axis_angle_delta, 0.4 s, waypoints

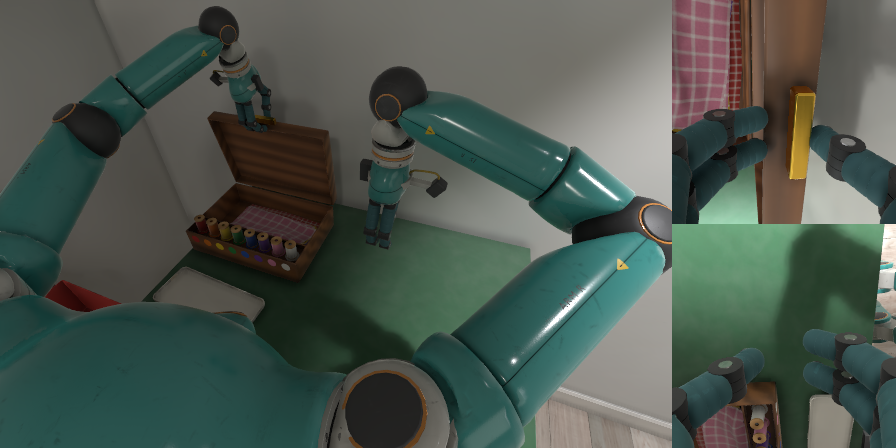R 394 -180 1073, 0 0 -100, -99 14 0, 24, tips 0 -21 146, 12 20 146, -12 20 147. L 683 173 1106, 34 -5 -94, 93 -12 35, 25, tips 0 24 144, 12 -18 145, -12 -18 146. Base. Camera -30 -217 1479, 71 21 -68, 26 -97 -3

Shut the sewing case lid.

right position: 0.0 0.0 0.0; gripper: 2.4; thumb: 0.0 0.0 0.0; index: 0.0 0.0 0.0; middle: 0.0 0.0 0.0
left position: -1.0 0.1 0.1; rotation: 0.31 0.95 -0.01 1.8; gripper: 2.6; thumb: 0.0 0.1 0.1; index: 0.0 0.0 0.1; middle: 0.0 0.0 0.1
